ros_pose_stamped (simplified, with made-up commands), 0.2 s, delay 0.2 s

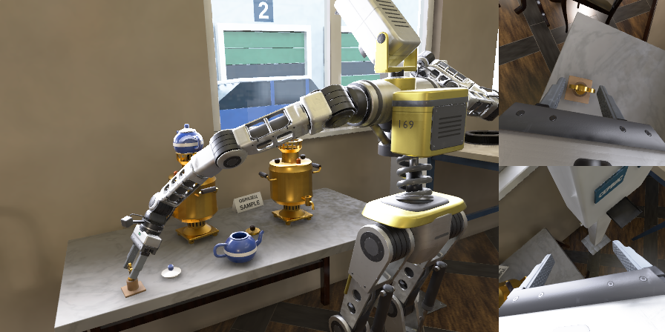R 360 -484 462, 48 -29 -83, -52 -86 0, 110. L 333 745 67, -5 55 -84, 100 9 0, 60. Base. Camera -643 836 565, 87 -45 -22, -47 -88 -6
right_pose: {position: {x: 0.3602, y: -0.4844, z: 0.4623}, orientation: {x: 0.920, y: -0.257, z: 0.285, w: 0.077}}
right_gripper: {position: 0.1100}
left_pose: {position: {x: 0.3331, y: 0.7447, z: 0.0672}, orientation: {x: -0.645, y: -0.709, z: -0.193, w: 0.211}}
left_gripper: {position: 0.0604}
base: {forward: 0.0000, left: 0.0000, turn_left: 0.000}

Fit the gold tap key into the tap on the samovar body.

left_pose: {position: {x: 0.3330, y: 0.7446, z: 0.0682}, orientation: {x: -0.645, y: -0.708, z: -0.193, w: 0.211}}
left_gripper: {position: 0.0347}
